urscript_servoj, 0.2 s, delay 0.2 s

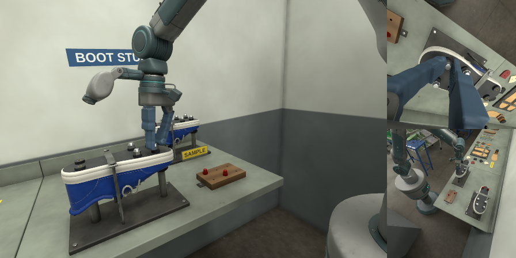R joints -16 23 101 10 54 8, 538 185 193, -1 14 -99, -5 99 14, 12. Torso joints 135. Camera 88 420 353, 74 -63 -25, -66 -75 -7
servoj([-0.2856, 0.4066, 1.7603, 0.1713, 0.9480, 0.1365])
rq_move(220)
set_torso([0.135])

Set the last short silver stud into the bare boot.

servoj([-0.3221, 0.3620, 1.8371, 0.0532, 0.8040, 1.2263])
rq_move(227)
